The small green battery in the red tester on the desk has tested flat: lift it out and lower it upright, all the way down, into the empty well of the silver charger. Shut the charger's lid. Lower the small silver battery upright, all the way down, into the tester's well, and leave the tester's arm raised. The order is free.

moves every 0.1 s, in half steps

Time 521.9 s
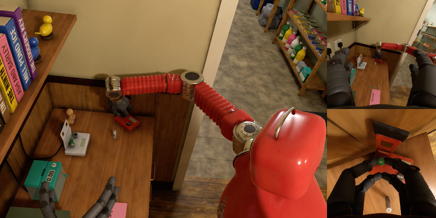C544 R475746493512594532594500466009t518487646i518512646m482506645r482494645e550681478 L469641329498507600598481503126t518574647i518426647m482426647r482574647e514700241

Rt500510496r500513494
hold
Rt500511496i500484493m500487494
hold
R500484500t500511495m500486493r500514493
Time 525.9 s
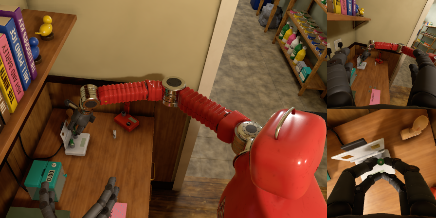C544 R430739455468594511533500594009t518487646i518512646m482505645r482494645e530679463 L469641329498507600598481503126t518574647i518426647m482426647r482574647e514700241

hold
R501504501
R503510503
R503512500
R503512500
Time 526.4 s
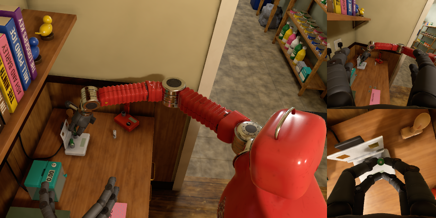C544 R430741455468594511533500594009t518487646i518512646m482505645r482494645e530680463 L469641329498507600598481503126t518574647i518426647m482426647r482574647e514700241

R501514499
R501518501
R503518500
R503516500
R501508499
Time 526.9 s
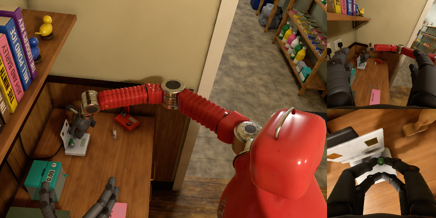C544 R430746456468594511533500594009t518487646i518512646m482505645r482494645e530682463 L469641329498507600598481503126t518574647i518426647m482426647r482574647e514700241

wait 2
Rt500508497i500487495m500489495r500511495
Rt500503499i500496498m500496498r500504498
Rt500499500i500501500m500501500r500499500
hold
Rt500499500m500501500r500499500
Rt500499500i500501500
Rt500497500i500503500m500503500r500497500
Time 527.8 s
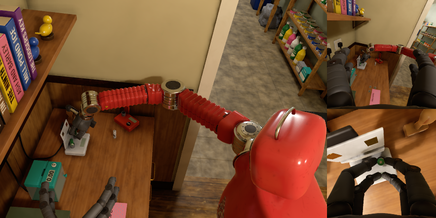C544 R430747455468594511533500594013t518485647i518514647m482508646r482492646e530683463 L469641329498507600598481503126t518574647i518426647m482426647r482574647e514700241

Rt500493500i500507500m500509500r500491500
Rt500490500i500509500m500514501r500486501
Rt500493500m500513501r500487501
Rt500497500
Rt500501500
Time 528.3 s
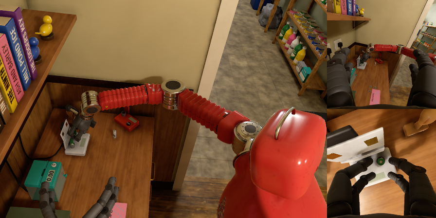C544 R430747455468594511533500594031t518475647i518523647m482522647r482478647e530683463 L469641329498507600598481503126t518574647i518426647m482426647r482574647e514700241

Rm500502500
R500482500r500499500
R501464501
R503444500
R500432500
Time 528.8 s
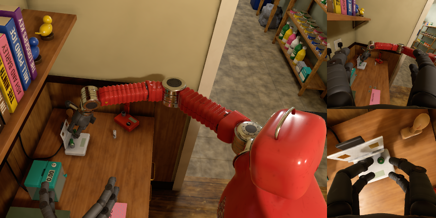C544 R430738456467594511533500594031t518477647i518523647m482523647r482477647e530680463 L469641329498507600598481503126t518574647i518426647m482426647r482574647e514700241

R487420495500498500500
R473418492501494504500
R459436489503484511500
R451464486504474516500
R439480486504470518500
